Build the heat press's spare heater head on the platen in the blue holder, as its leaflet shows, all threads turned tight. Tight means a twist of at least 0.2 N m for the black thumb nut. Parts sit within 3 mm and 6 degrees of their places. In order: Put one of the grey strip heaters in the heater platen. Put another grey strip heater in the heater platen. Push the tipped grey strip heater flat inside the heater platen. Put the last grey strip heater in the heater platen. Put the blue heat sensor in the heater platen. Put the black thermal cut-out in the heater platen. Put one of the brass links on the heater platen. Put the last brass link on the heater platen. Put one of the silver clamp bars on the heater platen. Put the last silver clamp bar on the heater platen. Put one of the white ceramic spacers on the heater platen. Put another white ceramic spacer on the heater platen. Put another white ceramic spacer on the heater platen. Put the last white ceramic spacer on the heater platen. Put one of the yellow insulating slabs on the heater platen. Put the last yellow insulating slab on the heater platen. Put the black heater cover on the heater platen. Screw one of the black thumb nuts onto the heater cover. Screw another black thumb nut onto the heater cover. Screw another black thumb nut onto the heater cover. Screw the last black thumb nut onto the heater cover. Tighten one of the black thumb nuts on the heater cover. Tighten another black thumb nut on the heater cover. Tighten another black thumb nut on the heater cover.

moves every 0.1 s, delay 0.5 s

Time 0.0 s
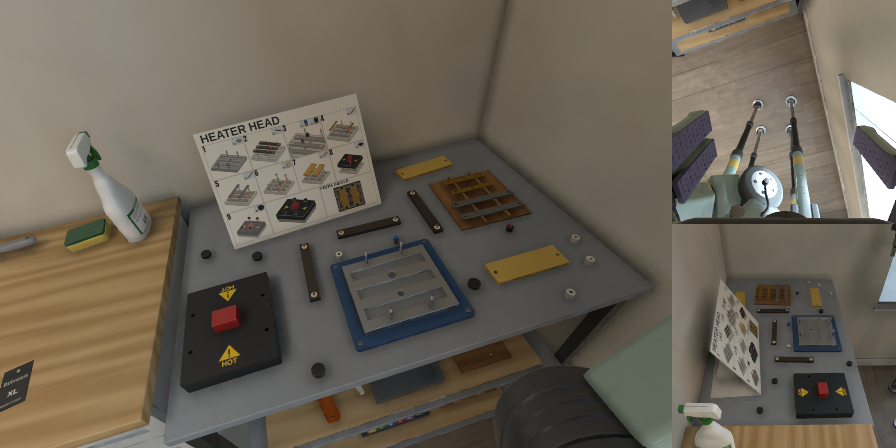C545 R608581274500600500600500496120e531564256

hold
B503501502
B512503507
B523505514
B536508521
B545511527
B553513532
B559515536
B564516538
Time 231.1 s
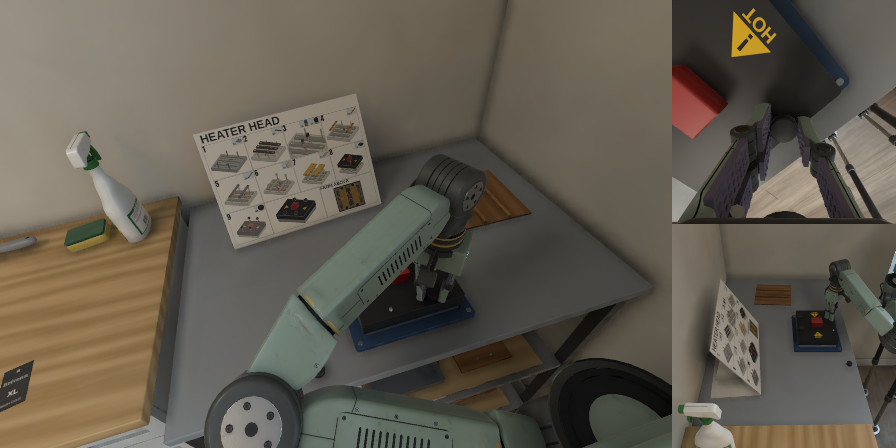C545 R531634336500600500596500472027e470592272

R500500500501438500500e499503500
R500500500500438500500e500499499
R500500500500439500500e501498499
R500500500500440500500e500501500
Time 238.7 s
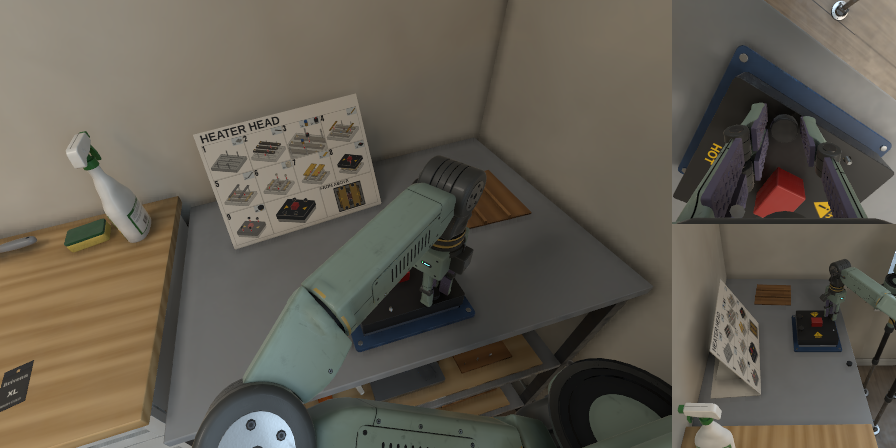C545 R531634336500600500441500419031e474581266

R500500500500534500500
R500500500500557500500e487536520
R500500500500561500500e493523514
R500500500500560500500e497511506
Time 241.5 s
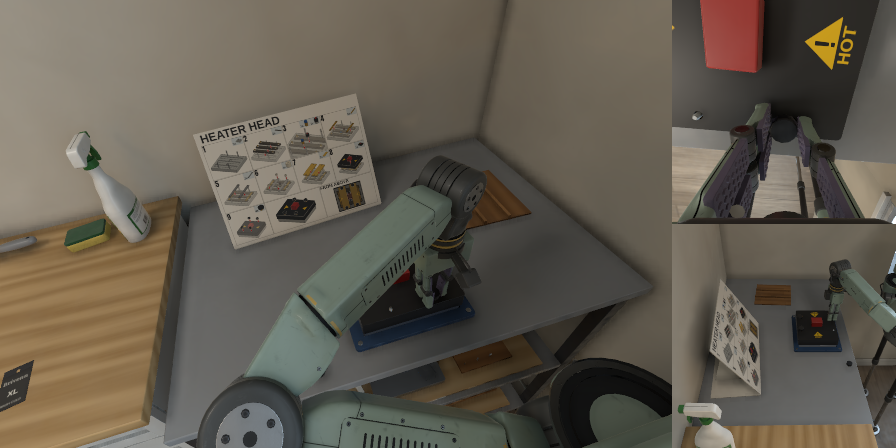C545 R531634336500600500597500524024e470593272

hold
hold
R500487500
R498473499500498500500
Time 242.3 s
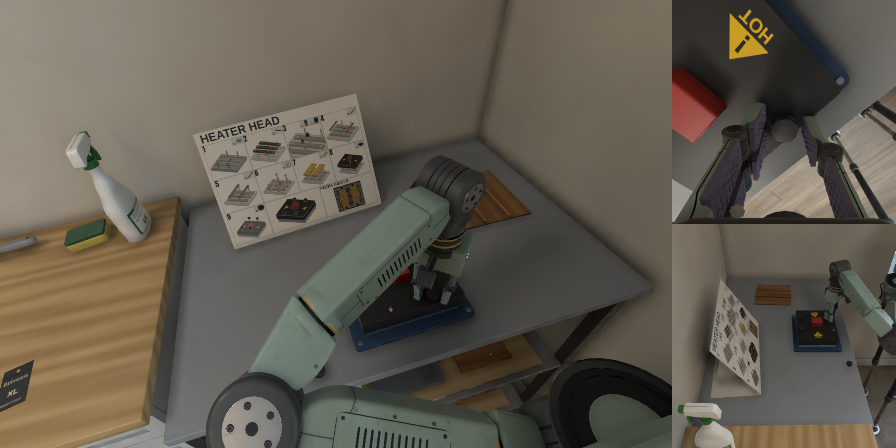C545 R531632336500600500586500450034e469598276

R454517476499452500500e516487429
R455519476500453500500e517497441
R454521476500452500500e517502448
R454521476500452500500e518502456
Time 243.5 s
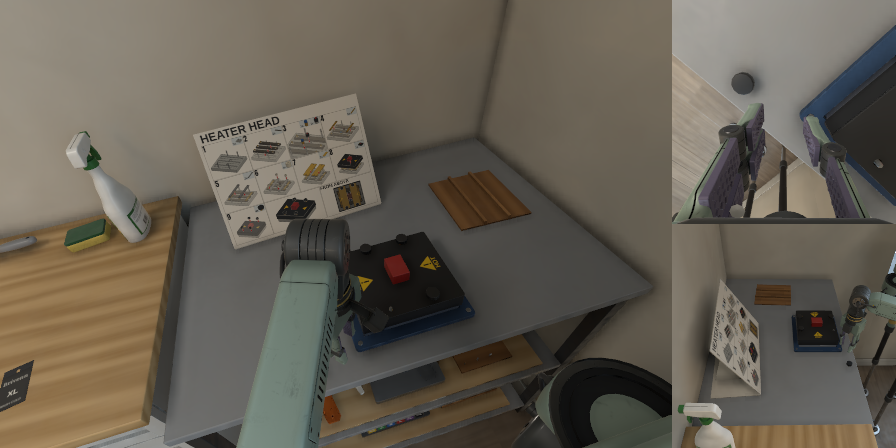C545 R484637312501600500538500592037e484588222

hold
hold
hold
hold
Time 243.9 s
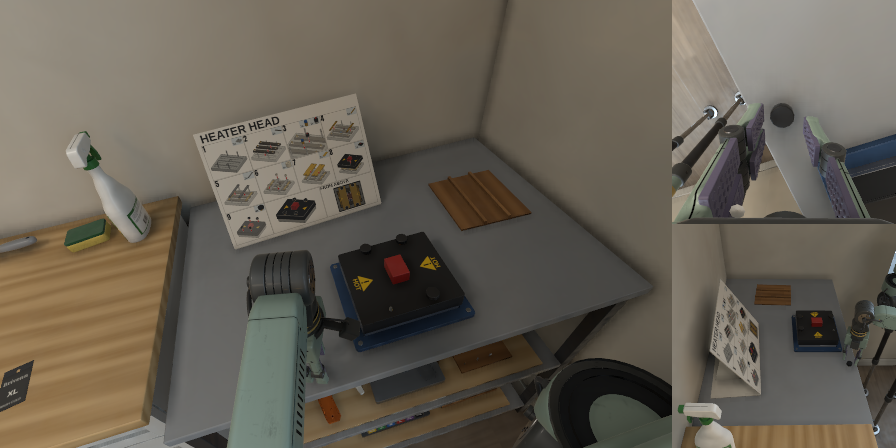C545 R475643308500600500509500600037e486591219

R500500501
hold
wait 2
R500505500
R501510499
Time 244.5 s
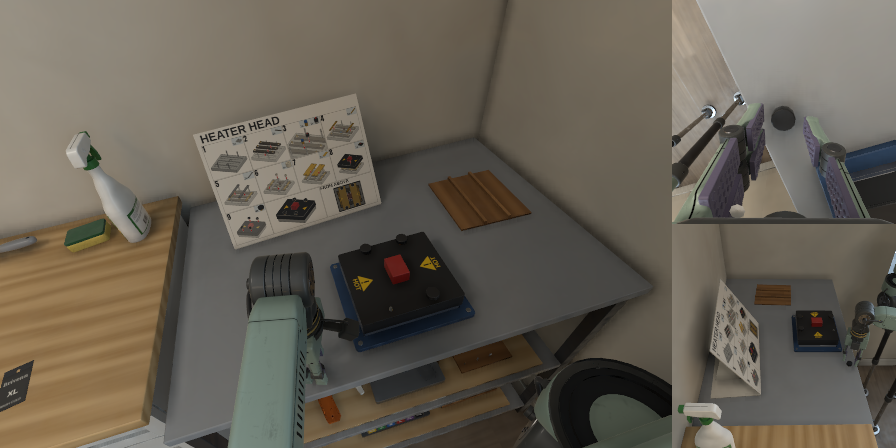C545 R475643308500600500509500600037e486591219

R501512499
R500511499
R500506500
hold
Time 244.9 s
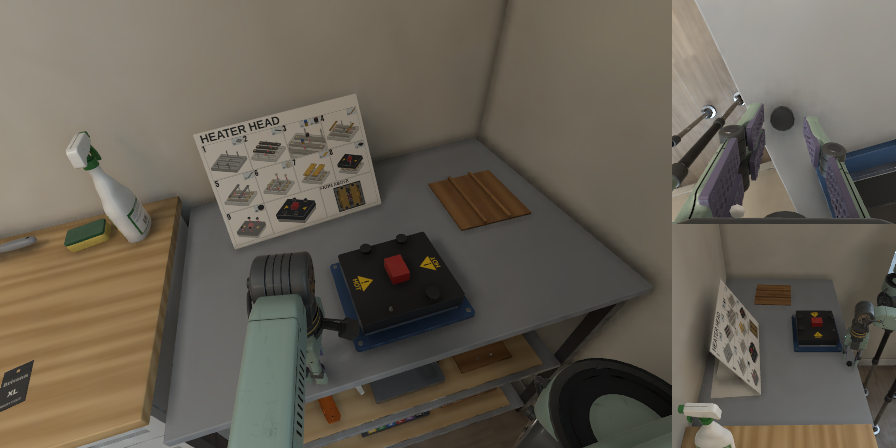C545 R475644308500600500509500600037e485591219

hold
R500500500500500500482
hold
hold
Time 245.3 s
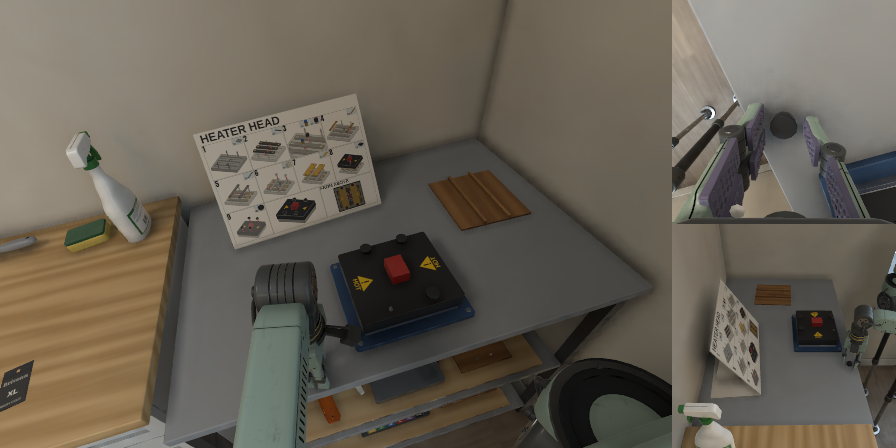C545 R475648308500600500509500600037e485593218

hold
hold
hold
hold
hold
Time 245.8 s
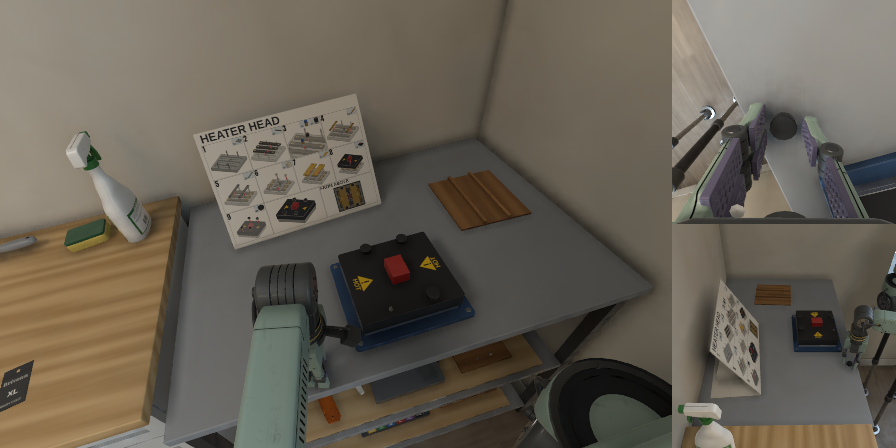C545 R475648308500600500509500600027e485593218

R504494500500490500500
R509489501500479500500
R516487501500467500500
R520489500500458500500e509482498
R522490500500452499500e507487499
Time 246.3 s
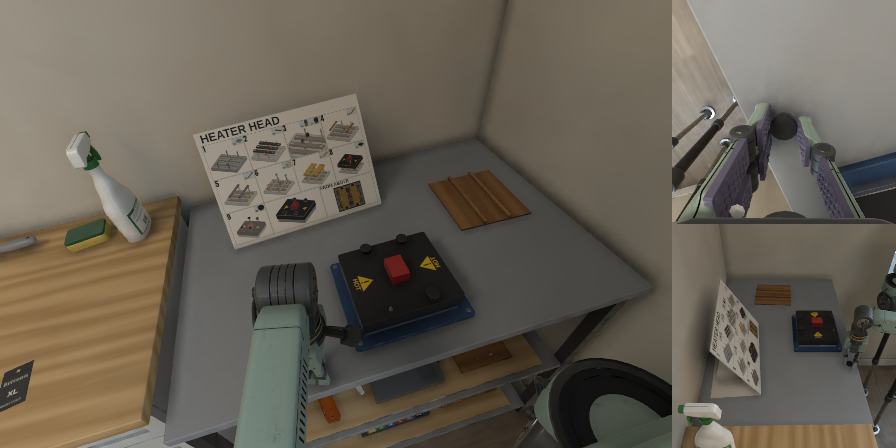C545 R475648308500600500509500600024e485593218

R524491501500449499500e502496499
R523492501500449499500e499501500
R523493501500449500500e499501501
R522493501500449500500e499499502
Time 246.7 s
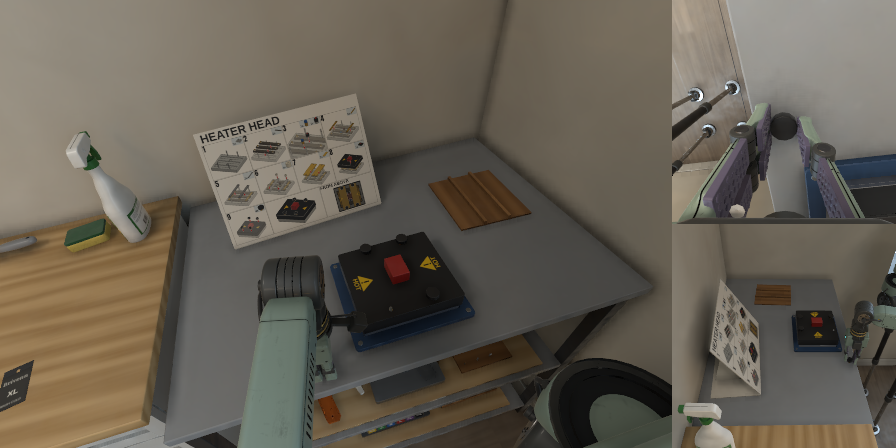C545 R479644308500600500480500598024e487588218

R521493502500450500500e497500504
R520493504500450499500e495499506
R519493506500449499500e496495508
R518492508500448499500e494496511
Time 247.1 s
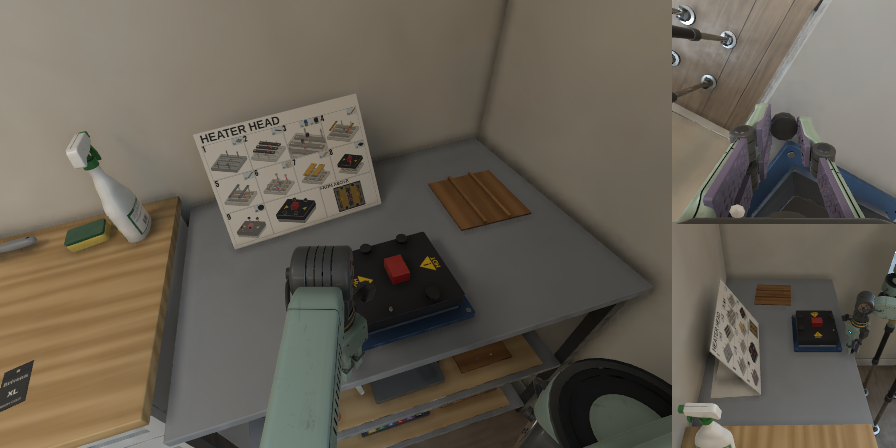C545 R489640308500600500420500560024e489585218

R517493509500448500500e493497513
R515493511500448500500e491497516
R512493513500449500500e490497518
R510492516500449500500e487500522
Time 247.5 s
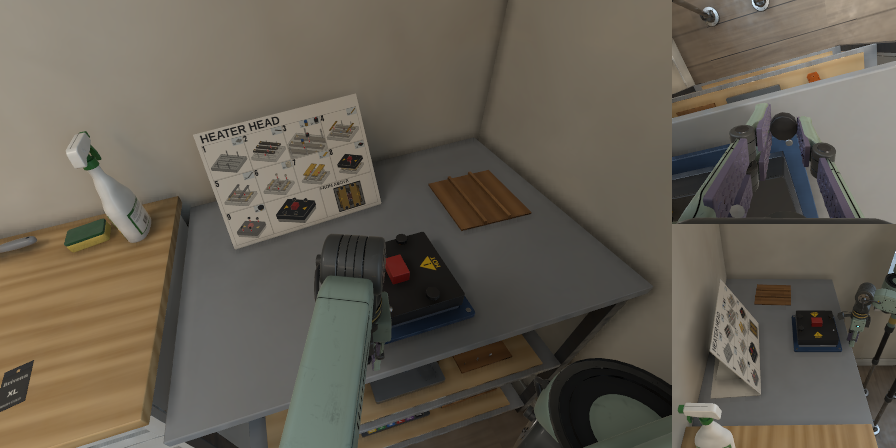C545 R498637309499600500400499491024e488584219

R508493518500448499500e487501525
R506493521500449499500e489497525
R504494522500450500500e490496526
R504495522500451501500e488501528
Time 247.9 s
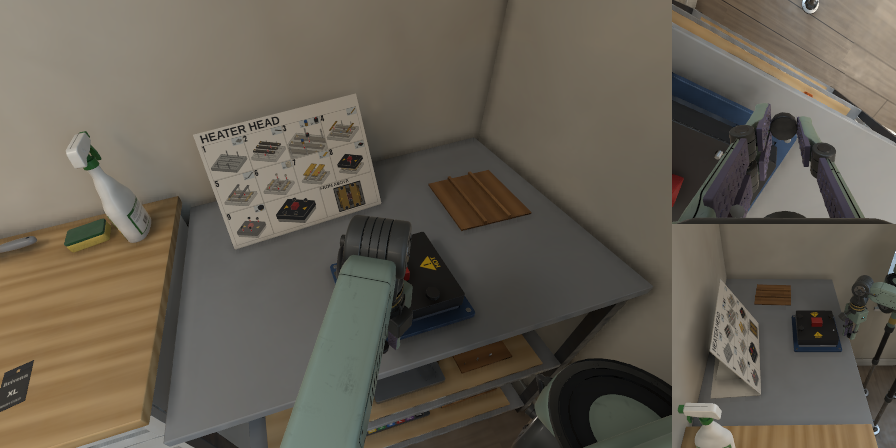C545 R506634313499600500441499419024e484582227

R504496521501453500500e492499524
R503500518501461500500e496496519
R502503512500472500500e496500514
R501502506500486500500e496504508
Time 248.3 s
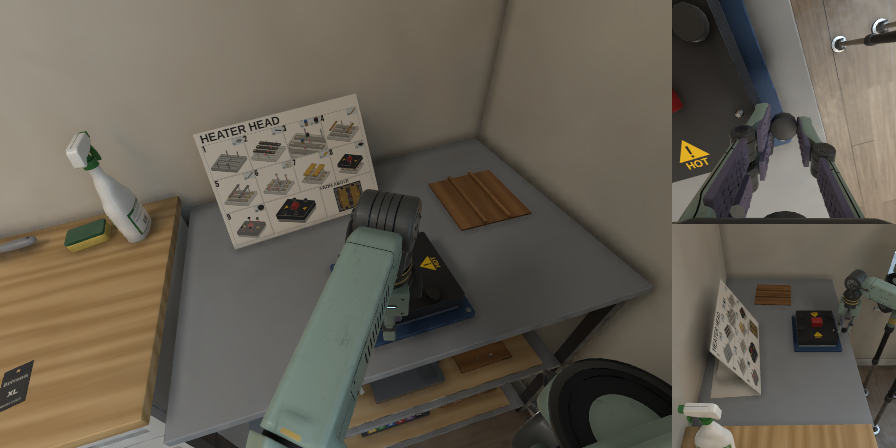C545 R509631320500600499503499400024e480581235

R500501502501495500500
hold
R500500499500500500500
hold
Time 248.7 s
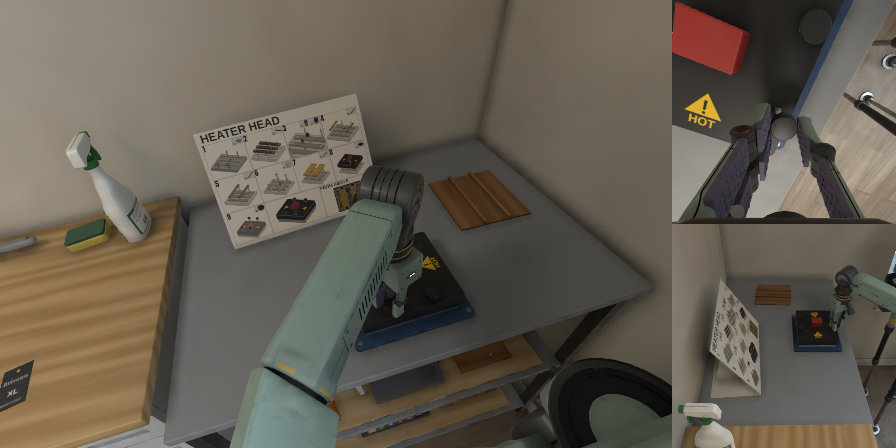C545 R511630329500600500564500423024e477580246

R500502499
R500503499
R500504499
R500504499
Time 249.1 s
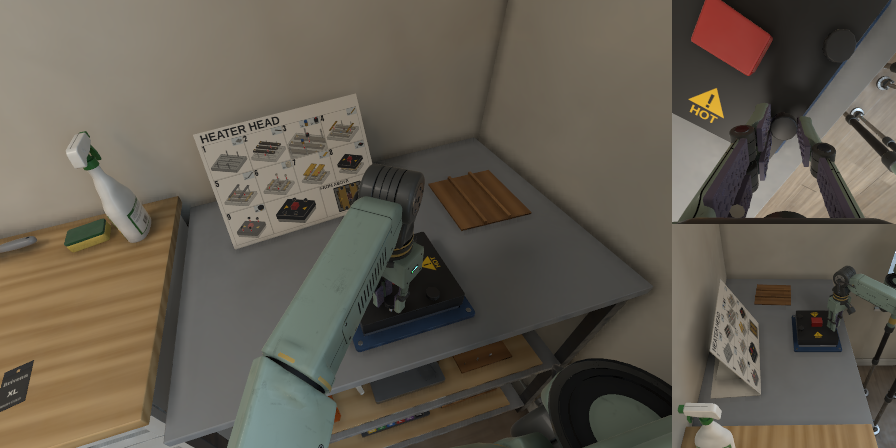C545 R511630330500600500574500432024e476581247

R500504500
R499503500
R500503500
hold
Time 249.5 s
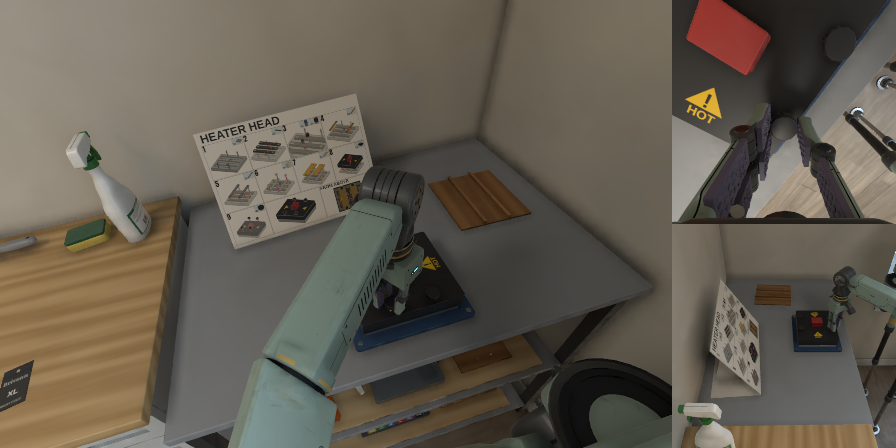C545 R511632330500600500573500432024e476581247

hold
R500501499500525500500
R500501499500550500500
R500501499500560500500e489524510
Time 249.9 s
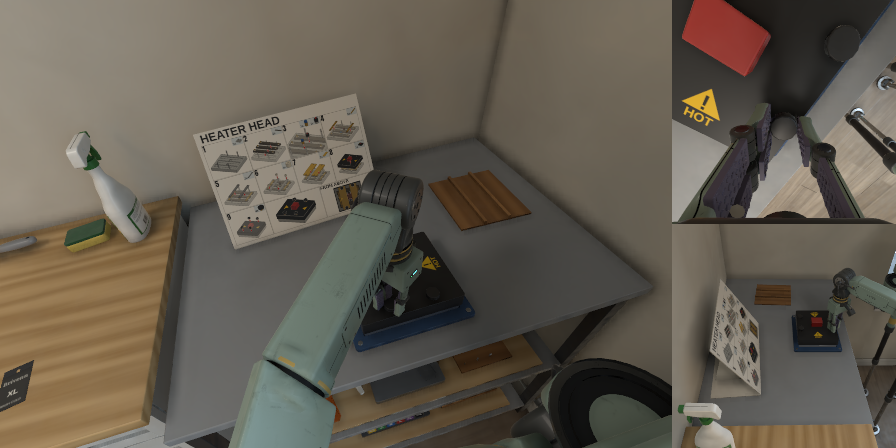C545 R511633330500600500574500432024e476582247

R500501499500561500500e494514506
R500501499500561501500e497507504
R500501499500561501500e500501501
R501501499500561500500e500501500
R500501499499561500500e500499499
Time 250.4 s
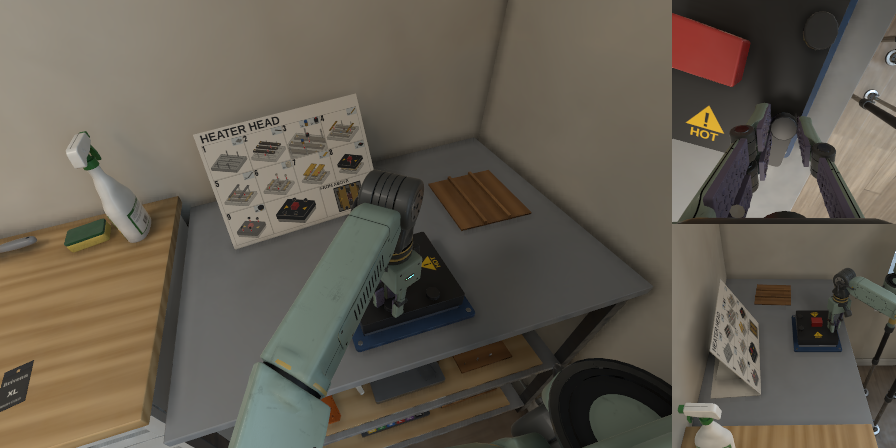C545 R511633330500600500546500411024e474587249

R500501499499560500500e500500500
R500501499500561500500e501499498
R500501499500561500500e500501499
R500501499499561500500e498503500
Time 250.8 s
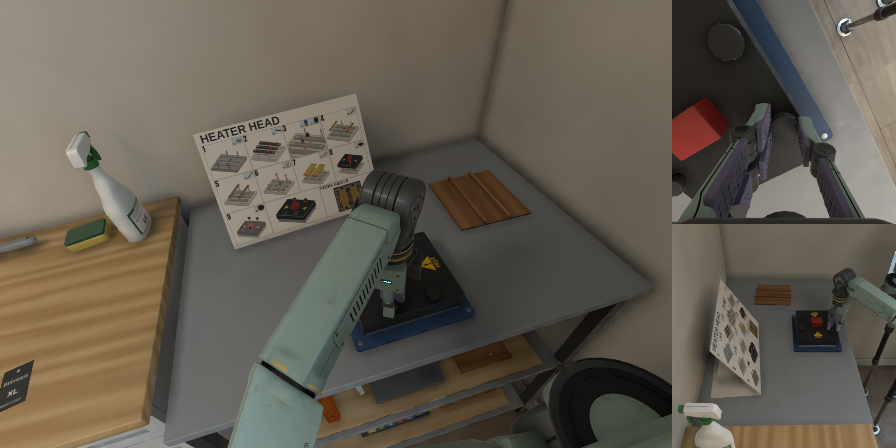C545 R511633330499600500460500408024e472591251

R500501499499562501500e499501501
R500501499500560501500e502496498
R500501499500562500500e501498498
R500501499500561500500e499503501
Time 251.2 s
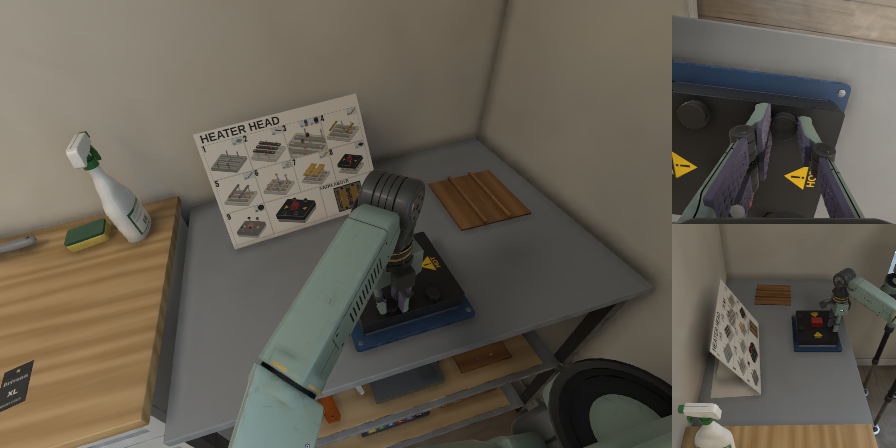C545 R511633330500600501401500484024e472591250

R500501499500561501500e499502501
R500501499500561501500e500500500
R500501499500561500500e502497499
R500501499500561500500e501500501
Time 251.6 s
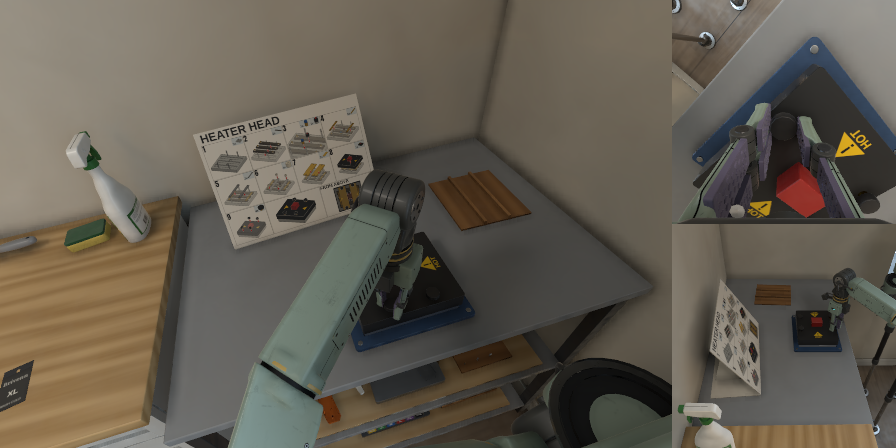C545 R511633330500600501418500558024e472591251

R500501499500561500500e500500500
R500501499500561500500e500500500
R500501500500561500500e499502501
R500501500500561500500e499503502
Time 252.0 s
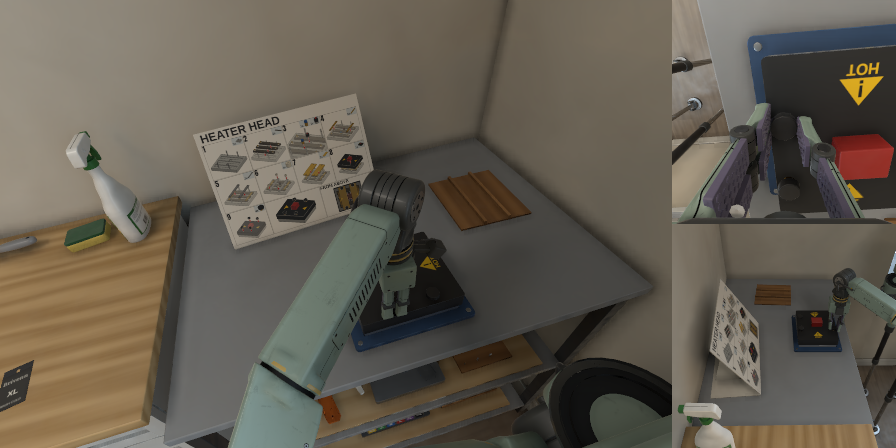C545 R511633330500600501493499600024e472591251

R500501500500561500500e495513506
R500501500500552500510
R500501500500510500506
R500501500500466500500e507481490
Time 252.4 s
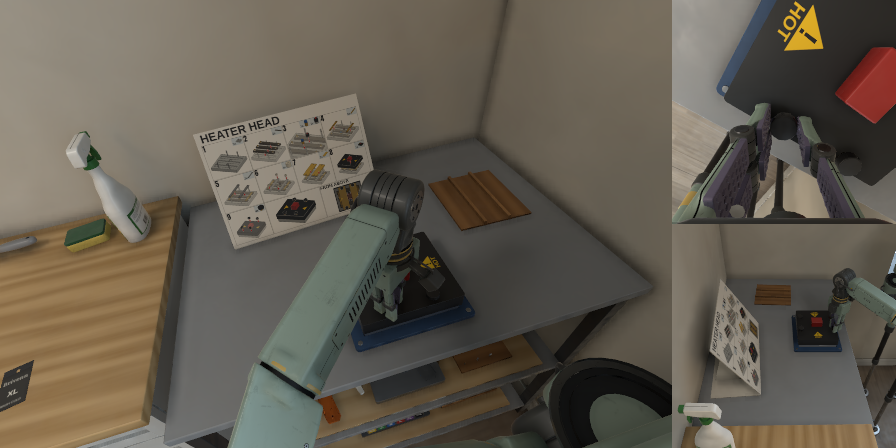C545 R511633330501600500581500559024e472591251

R500500499500444500500
R500500500500440500500e516464485
R500500500500440500500e514472489
R500499500500439500500e509483493
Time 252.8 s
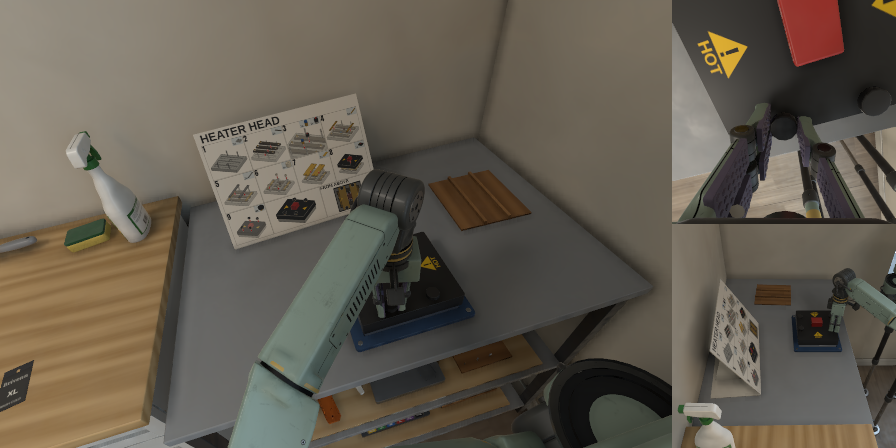C545 R511633330501600500599499487028e470596253

R500499500500438500500e503495497
R499500500500440500500e499503500
R500500500500440500500e499502500
R500500500500440500500e500500499
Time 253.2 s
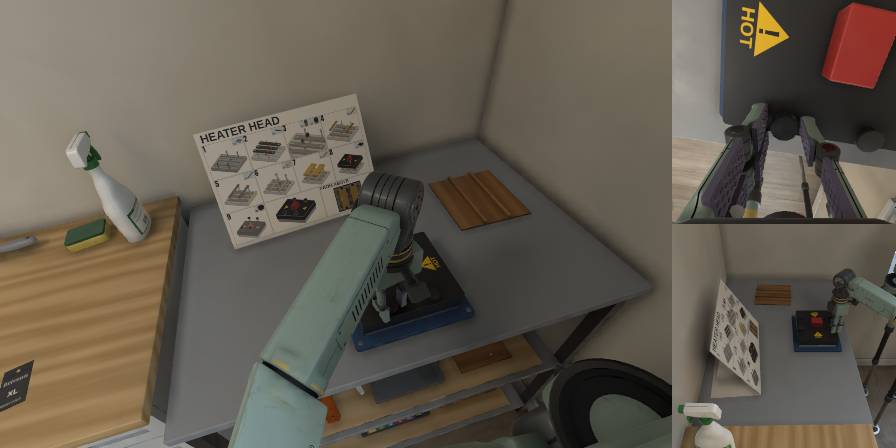C545 R511633330500600500579500561030e476582248

R500500500500440500500e499501500
R500500500500440500500e499502500
R500500500500440501500e499501501
R500500500500439501500e499502501
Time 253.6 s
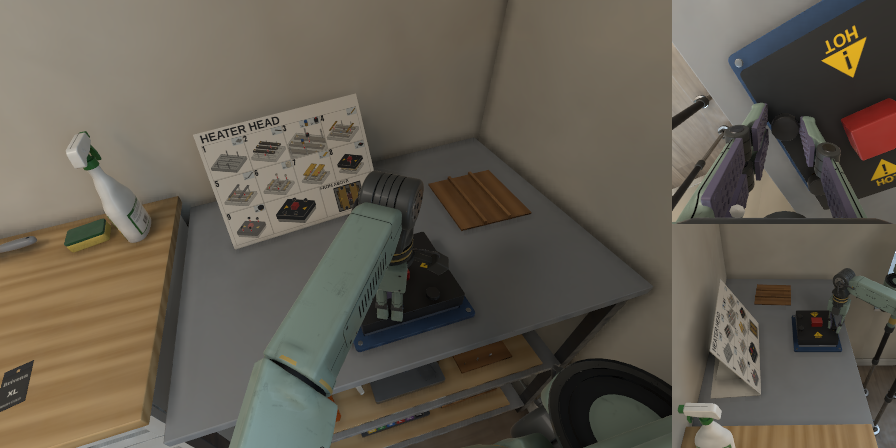C545 R511633330500600500501500600030e476581247

R500500500500440500500e501498499
R500500500500440500500e501498499
R500500500500440500500e499501500
R500500500500440500500e499502500
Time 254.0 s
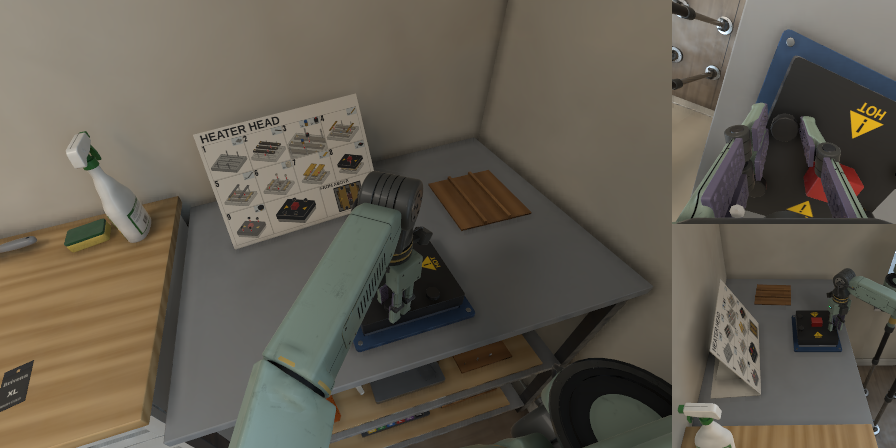C545 R511633330501600500430500571030e476582247

R500500500500438500500e499501500
R500500500500439500500e502497499
R500500500500440500500e501498500
R500500500500439500500e499502501
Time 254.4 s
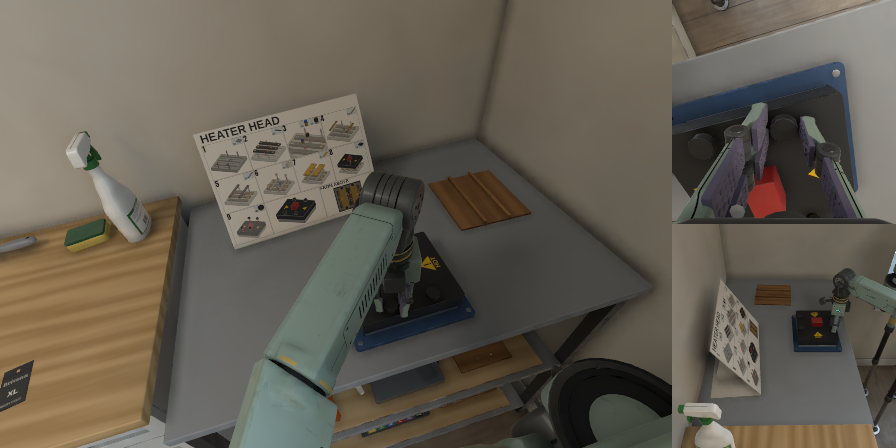C545 R511633330500600500402500480030e476582247

R500500500500439500500e499501501
R500500500500439500489e500500500
R500500500500440500500e500500501
R500500500500448500500e501499500
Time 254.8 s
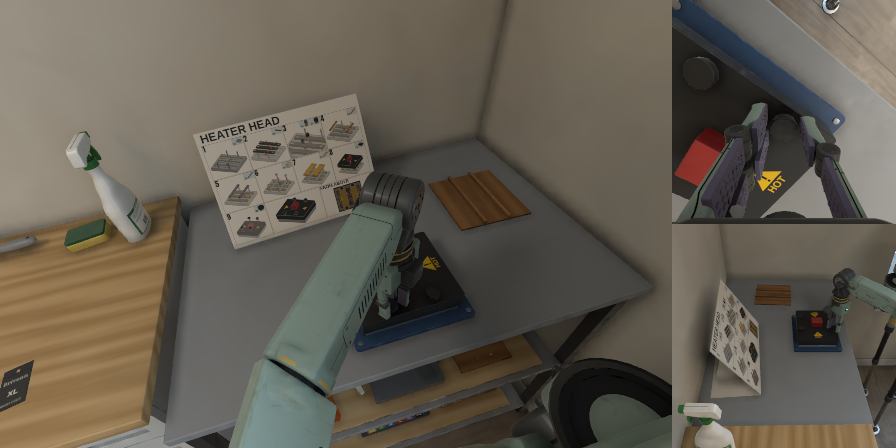C545 R511633330500600500455500411030e477581247

R500500500500488500500
R500500500500533500500
R500500500500556500500e484534514
R500500500500560500500e490522509
